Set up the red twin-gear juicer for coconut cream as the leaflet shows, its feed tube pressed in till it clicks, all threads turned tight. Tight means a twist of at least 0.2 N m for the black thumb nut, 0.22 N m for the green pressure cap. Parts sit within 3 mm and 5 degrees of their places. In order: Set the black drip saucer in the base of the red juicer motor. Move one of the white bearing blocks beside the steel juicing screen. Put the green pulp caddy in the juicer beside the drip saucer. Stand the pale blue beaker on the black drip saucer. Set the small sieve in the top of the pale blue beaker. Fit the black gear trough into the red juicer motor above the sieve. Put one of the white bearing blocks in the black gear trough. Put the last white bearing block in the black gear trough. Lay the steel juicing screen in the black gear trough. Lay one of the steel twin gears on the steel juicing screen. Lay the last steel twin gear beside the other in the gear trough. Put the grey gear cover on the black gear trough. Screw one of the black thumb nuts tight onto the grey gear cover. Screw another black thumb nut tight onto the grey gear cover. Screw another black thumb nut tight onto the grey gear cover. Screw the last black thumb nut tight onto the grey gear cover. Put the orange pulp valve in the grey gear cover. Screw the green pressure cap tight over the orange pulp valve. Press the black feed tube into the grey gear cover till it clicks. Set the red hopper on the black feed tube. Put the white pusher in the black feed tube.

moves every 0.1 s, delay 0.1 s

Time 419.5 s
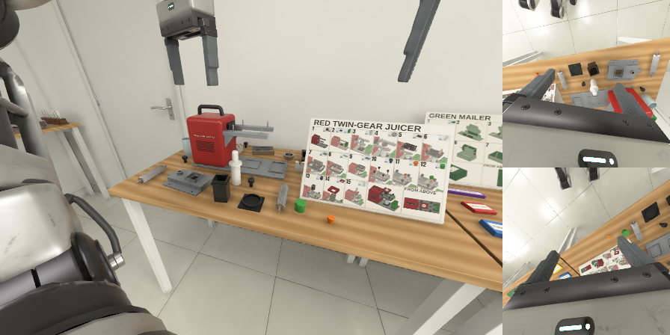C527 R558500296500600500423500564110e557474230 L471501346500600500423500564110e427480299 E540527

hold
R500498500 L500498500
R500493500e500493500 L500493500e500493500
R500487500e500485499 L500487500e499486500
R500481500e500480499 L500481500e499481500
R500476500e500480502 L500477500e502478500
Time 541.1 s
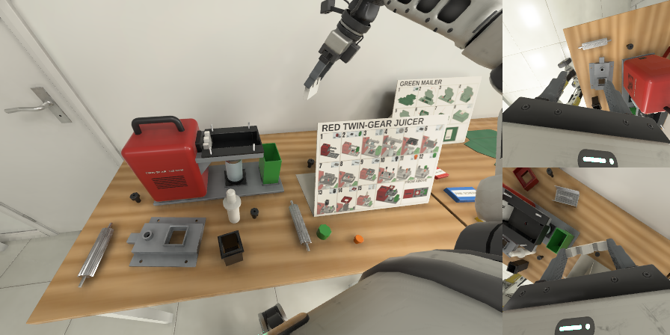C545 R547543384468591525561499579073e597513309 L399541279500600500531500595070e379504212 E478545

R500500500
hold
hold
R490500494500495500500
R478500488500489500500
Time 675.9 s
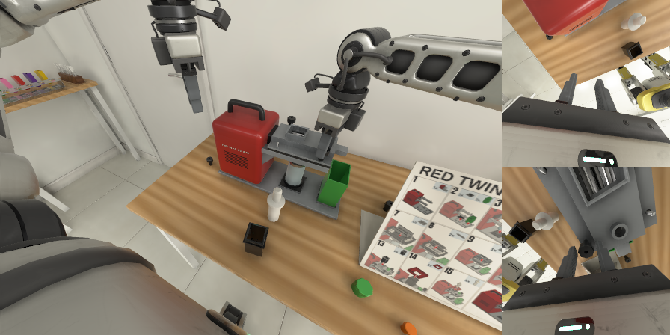C545 R548569333500600500541500591036e585515272 L470541338500600500541500409034e407505309 E526545

R500500500500445500500
R500500500500446500500
R500500500500446500500
R500500500500446500500
R500500500500446500500
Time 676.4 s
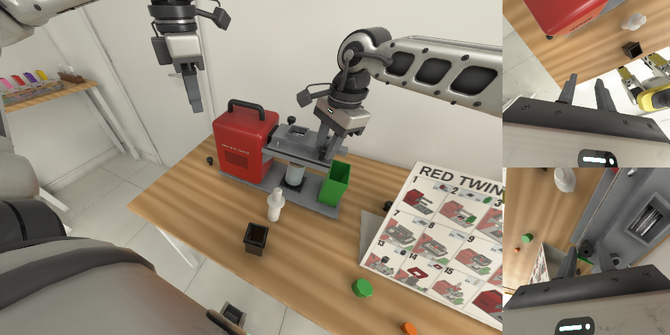C545 R548569333500600500444500583036e586518272 L470541338500600500541500409034e407505309 E526545

R500500500499445500500
R500501500499445500500
R499500500500446500500
R500500500501446500500
R500500500500449500500
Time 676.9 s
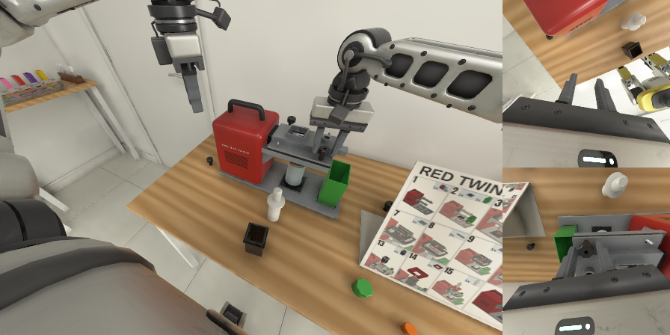C545 R548569333500600501400500497036e586519272 L470541338500600500541500409034e407505309 E526545

R500500500500468500500
hold
hold
R500500500500500500500
hold
R500500500500500500465
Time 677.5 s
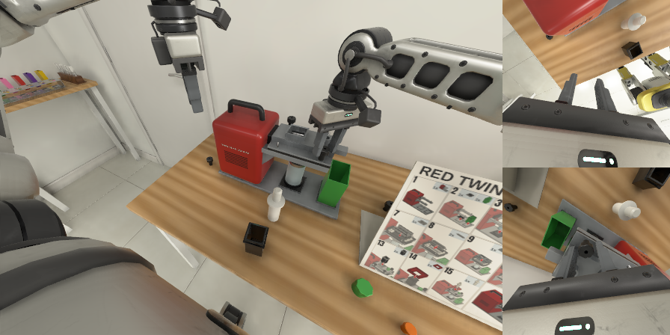C545 R547569333500600501405500469036e586520272 L470541338500600500541500409034e407505309 E526545

hold
hold
hold
R500500500500504500500
R500500500500523500500
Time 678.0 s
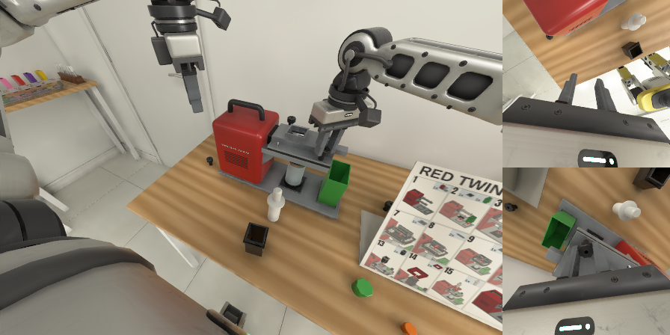C545 R548569333500600501404500471025e586520272 L470541338500600500541500409034e407505309 E526545

R500500500500543500500
R500500500500552500500e499494500
R500500500500554500500
R500500500500554500500
R500500500500554500500
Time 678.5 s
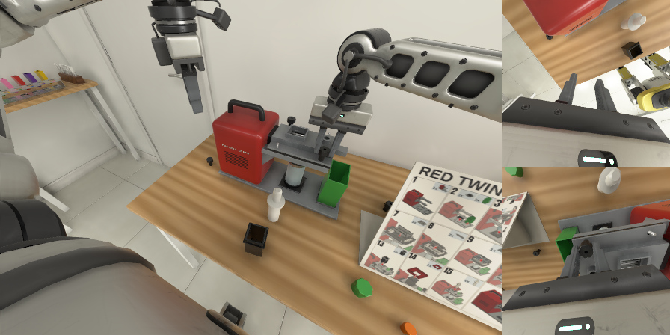C545 R548570333500600500424500565025e586518272 L470541338500600500541500409034e407505309 E526545

R500500500500554500500
R500500500500554500500
R500500500500554500500
R500500500500555500500
R500500500500555500500
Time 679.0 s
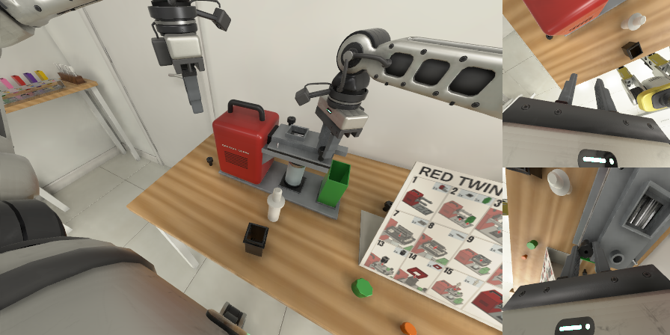C545 R548570333501600500505500600025e586517272 L470541338500600500541500409034e407505309 E526545

R500500500500554500500
R500500500500554500500e499494499
R500500500500554500500
R500500500500554500500
R500500500500555500500
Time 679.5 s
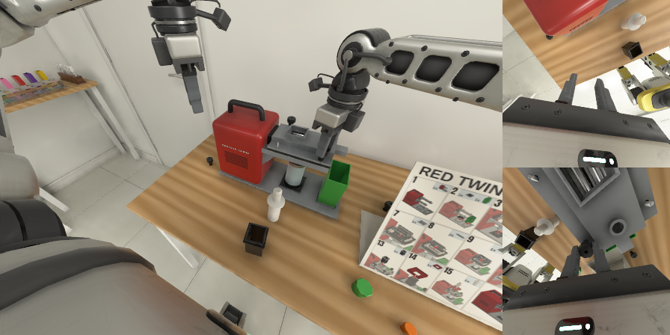C545 R548570333500600500592500540025e585514272 L470541338500600500541500409034e407505309 E526545

R500500500500555500500
R500500500500554500500
R500500500500554500500
R500500500500554500500
R500500500500555500500e498492499
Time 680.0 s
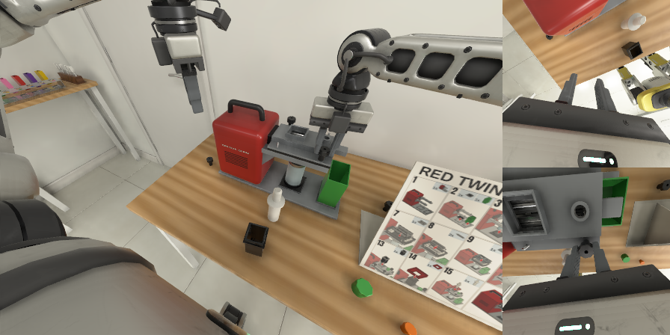C545 R548570333500600500588500452025e585512272 L470541338500600500541500409034e407505309 E526545

R500500500500555500500
R500500500500554500500
R500500500500554500500
R500500500500554500500
R500500500500554500500
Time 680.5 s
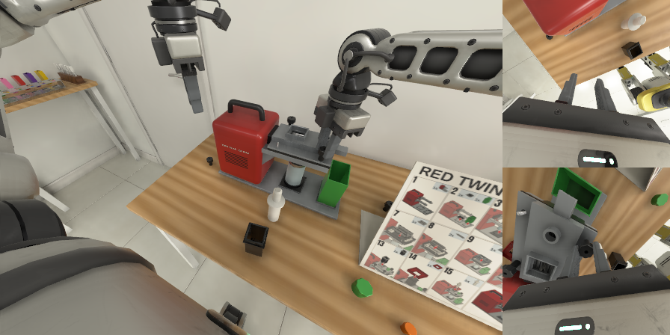C545 R548570333499600500506500400025e584509271 L470541338500600500541500409034e407505309 E526545

R500500500500554500500
R500500500500551500511
R500500500500532500500
R500500500500512500500
hold
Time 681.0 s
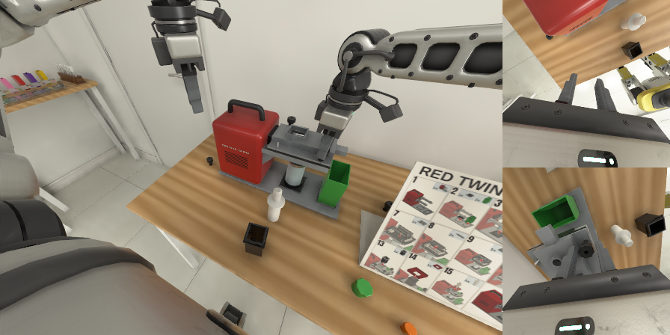C545 R548570333500600500441500420036e583507271 L470541338500600500541500409034e407505309 E526545

R500500501500496500500
R500500501500477500500
R500500500500457500500
R500500499500448500500
R500500499500446500500
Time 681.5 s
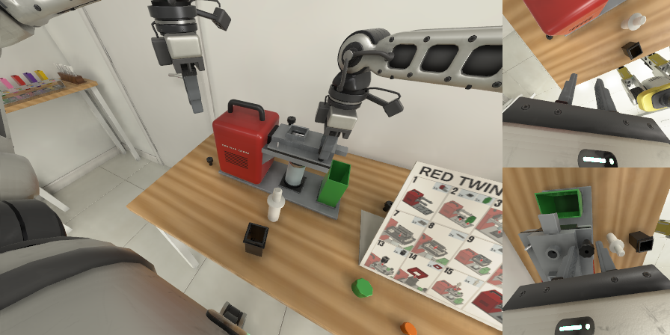C545 R547570333499600500499500400036e584509271 L470541338500600500541500409034e407505309 E526545

R500500500500445500500
R500500500500445500500
R500501500500446500500
R501500500501446500500
R500500500500446500500
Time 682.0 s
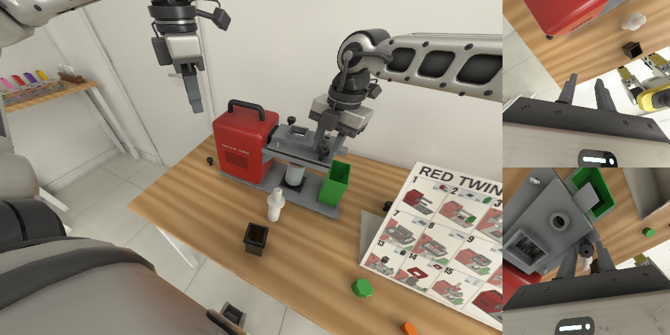C545 R548570333499600500579500438036e585512272 L470541338500600500541500409034e407505309 E526545

R500500500500446500500
R499500500500445500500
R501500500500445500500e500501500
R500500500500446500500
R500500501501446500500
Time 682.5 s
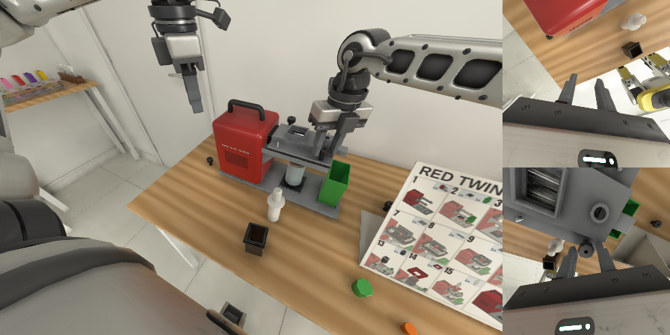C545 R548569333500600500590500543036e585514272 L470541338500600500541500409034e407505309 E526545

R500501500500446500500
R500500500500446500500
R500500500500446500500
R500500500500445500500
R500500500500445500500
